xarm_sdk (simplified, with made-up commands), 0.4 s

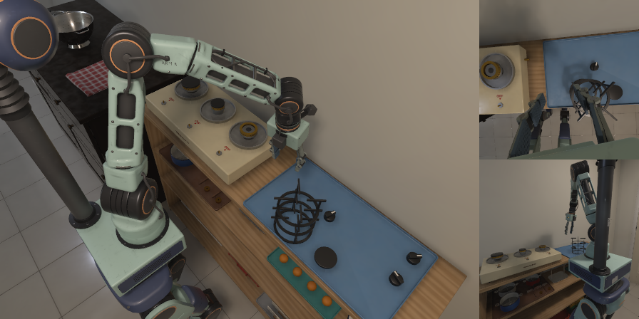R 465 -140 237, 20 5 -98, 19 -98 -1, 69. Base. Camera -72 -527 980, 43 49 -76, 75 -66 1
arm.set_servo_cartesian([464.5, -139.6, 236.6, -179.4, -12.1, 11.0])
arm.set_gripper_position(427)
base.move(0.0, 0.0, 0.0)

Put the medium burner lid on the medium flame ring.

arm.set_servo_cartesian([445.7, -239.7, 232.8, -179.8, -9.8, 13.8])
base.move(0.0, -0.2, 0.0)
